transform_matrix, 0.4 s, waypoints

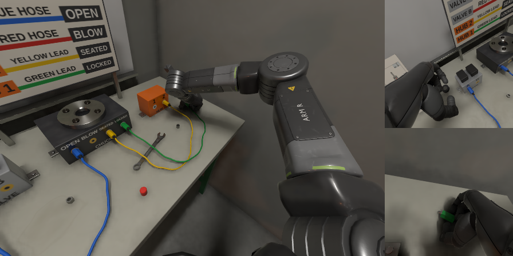R 634 -380 -4, 31 -1 -95, -3 -100 0, 13, tips 18 27 106, 17 65 108, 6 44 74, -10 40 66, -22 39 59. L 408 302 237, 6 -31 -95, -99 -17 -1, 17, tips 17 -25 106, 17 -70 108, 7 -43 74, -10 -40 66, -22 -39 60. Base. Head -33 36. Camera 158 -47 432, 56 -44 -70, -54 -84 10
right matrix: 0.951 -0.031 0.308 0.634 -0.030 -1.000 -0.009 -0.380 0.308 0.000 -0.951 -0.004; gripper: 0.013; thumb: 0.018 0.027 0.106; index: 0.017 0.065 0.108; middle: 0.006 0.044 0.074; ring: -0.010 0.040 0.066; little: -0.022 0.039 0.059
left matrix: 0.161 -0.985 0.060 0.408 -0.935 -0.172 -0.310 0.302 0.316 -0.006 -0.949 0.237; gripper: 0.017; thumb: 0.017 -0.025 0.106; index: 0.017 -0.070 0.108; middle: 0.007 -0.043 0.074; ring: -0.010 -0.040 0.066; little: -0.022 -0.039 0.060
base: 0.000 0.000 0.000
head: -0.577 0.627

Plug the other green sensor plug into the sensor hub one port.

right matrix: 0.952 -0.032 0.306 0.634 -0.030 -0.999 -0.010 -0.380 0.306 0.001 -0.952 -0.006; gripper: 0.005; thumb: 0.018 0.031 0.106; index: 0.018 0.058 0.108; little: -0.021 0.040 0.059
left thumb: 0.016 -0.025 0.106; index: 0.017 -0.070 0.107; little: -0.021 -0.039 0.060
head: -0.574 0.627
